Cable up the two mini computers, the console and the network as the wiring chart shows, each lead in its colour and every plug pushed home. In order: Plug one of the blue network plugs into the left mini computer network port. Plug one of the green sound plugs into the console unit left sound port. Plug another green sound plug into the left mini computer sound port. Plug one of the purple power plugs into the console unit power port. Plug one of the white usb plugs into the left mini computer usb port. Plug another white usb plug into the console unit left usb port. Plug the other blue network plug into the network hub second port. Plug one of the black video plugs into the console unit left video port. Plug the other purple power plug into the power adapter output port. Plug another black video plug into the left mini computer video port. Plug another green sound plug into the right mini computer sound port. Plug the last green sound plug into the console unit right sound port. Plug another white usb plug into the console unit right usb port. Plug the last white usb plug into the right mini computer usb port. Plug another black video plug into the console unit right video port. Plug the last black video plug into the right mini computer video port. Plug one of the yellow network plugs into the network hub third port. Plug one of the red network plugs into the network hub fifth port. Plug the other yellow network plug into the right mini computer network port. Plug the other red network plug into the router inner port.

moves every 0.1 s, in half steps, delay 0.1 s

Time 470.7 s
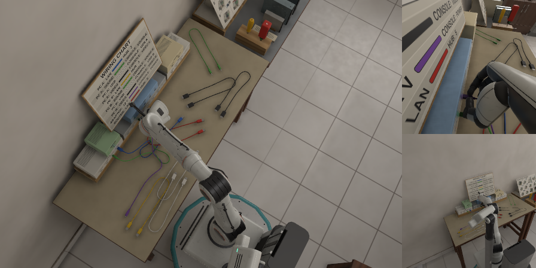C571 R459980438455588513564522574000t521553654i526580657m509564589r486561580l469559573e536885329

R487500505500498500500
hold
hold
R497500500500500500500t504513494i503486493
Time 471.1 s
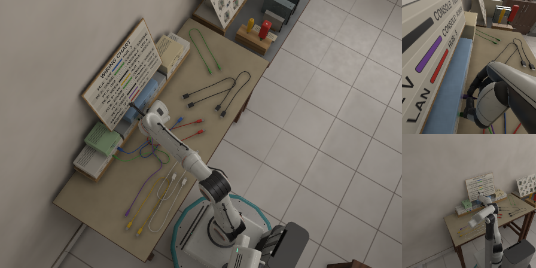C571 R459980438455588513564522574000t520554653i526580657m509564589r486561580l469559573e536885329

Rt501500500i500499500
R494500500t500499500i500501500
R494500500t500498500i499502500
R500502497t500497500i500502500
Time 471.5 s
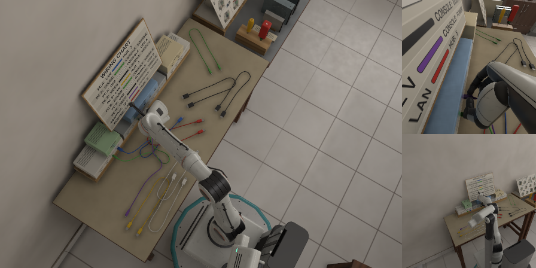C571 R458980438454588513564522574000t520553654i526582657m509564589r486561580l469559573e536885329

R510496493t500497500i500502500
R521478481500502500500t501496500i499505499m500499506r500497504l501498503
R531462466501508499500t503497501i499505499m500497510r500496505l501496505
R532464448503520497500t503498501m500498512r500498509l501498507
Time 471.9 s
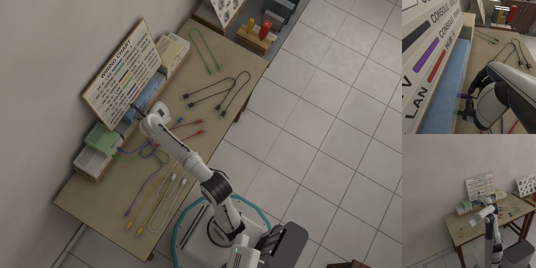C571 R461978436455588514564522573005t521549654i525586656m509563592r486559582l469557574e538884327

R530480433503532497500t503497501m499500509r500499507l500499504
R527492427503536494500t501495500i499503500m500500503r500500503l501500503
R523498429503536494500i500503500m500500503r500500503l501500502
R522500430503536494500t500497500m500500503r500500503l501500502
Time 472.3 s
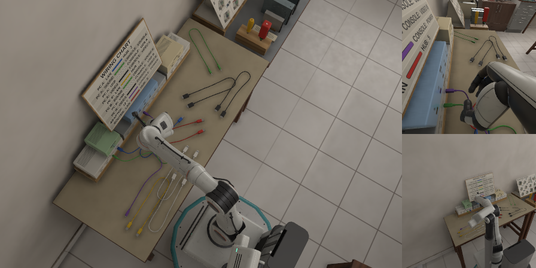C571 R468973423461588526580518557010t524544654i525590656m509561602r486557590l470556580e543881319

R522502430500536494500r500500503l500500503
R520502431500536494500r500500502
R520502431500536494500l500500502
R522502430500538494500
